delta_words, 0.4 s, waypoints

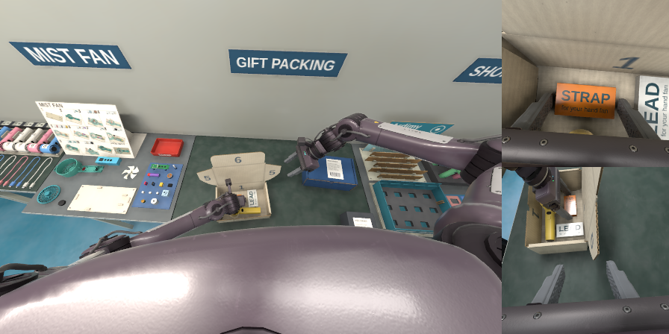R 163 621 350, -56 83 -6, -10 0 100, 57. L -87 817 272, -4 93 38, 100 0 10, 90. Base. Head -6 60. Camera 1637, 0 87 49, 100 0 0

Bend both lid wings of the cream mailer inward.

R right 0 L left 14 up 105 near 12 tipaway 1 cw 15 tipright 2 B500500500 E500500
